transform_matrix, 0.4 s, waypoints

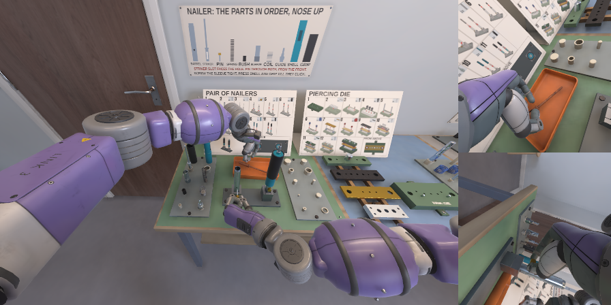R 442 34 859, 93 14 -34, -14 99 0, 0, tips 15 36 124, 16 57 125, 7 44 63, -10 42 56. L 628 7 857, -22 0 -97, -87 46 20, 7, tips 17 -31 106, 18 -63 108, 7 -43 74, -10 -40 66. Base. Head 10 42. Camera 177 14 1295, 73 13 -67, 17 -99 0
right matrix: -0.336 -0.145 0.930 0.442 -0.051 0.989 0.136 0.034 -0.940 -0.002 -0.340 0.859; gripper: 0.000; thumb: 0.015 0.036 0.124; index: 0.016 0.057 0.125; middle: 0.007 0.044 0.063; ring: -0.010 0.042 0.056
left matrix: -0.444 -0.868 -0.223 0.628 -0.890 0.456 -0.001 0.007 0.103 0.198 -0.975 0.857; gripper: 0.007; thumb: 0.017 -0.031 0.106; index: 0.018 -0.063 0.108; middle: 0.007 -0.043 0.074; ring: -0.010 -0.040 0.066
base: 0.000 0.000 0.000
head: 0.173 0.733

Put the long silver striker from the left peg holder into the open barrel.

right matrix: -0.336 -0.144 0.931 0.442 -0.052 0.990 0.135 0.034 -0.940 -0.003 -0.340 0.859; thumb: 0.016 0.048 0.119; index: 0.018 0.045 0.120; middle: 0.006 0.044 0.063
left matrix: -0.750 -0.657 -0.081 0.606 -0.657 0.753 -0.020 0.141 0.074 0.038 -0.997 0.910; index: 0.018 -0.062 0.108; middle: 0.006 -0.044 0.074
